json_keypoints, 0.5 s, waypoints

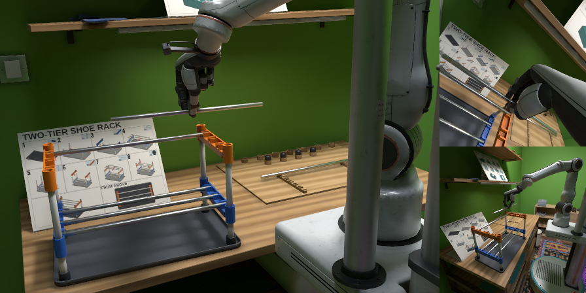R 557 227 345, 18 -3 -98, 98 -3 18, 6, tips 21 52 176, 33 80 178, 9 80 177, -14 60 80, -31 60 73. Base. Camera -599 631 602, 88 -37 -29, -40 -92 -4
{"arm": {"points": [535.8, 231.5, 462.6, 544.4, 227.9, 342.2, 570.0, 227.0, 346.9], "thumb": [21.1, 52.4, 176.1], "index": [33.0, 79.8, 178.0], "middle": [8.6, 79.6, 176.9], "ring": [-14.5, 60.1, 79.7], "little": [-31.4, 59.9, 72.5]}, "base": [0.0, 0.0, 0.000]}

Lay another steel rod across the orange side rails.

{"arm": {"points": [497.0, 376.3, 436.2, 508.2, 372.6, 316.4, 527.9, 371.9, 319.9], "thumb": [23.3, 75.4, 168.0], "index": [31.6, 68.8, 173.7], "middle": [7.8, 69.1, 172.2], "ring": [-14.8, 60.5, 79.3], "little": [-30.8, 59.8, 72.5]}, "base": [0.0, 0.2, 0.000]}
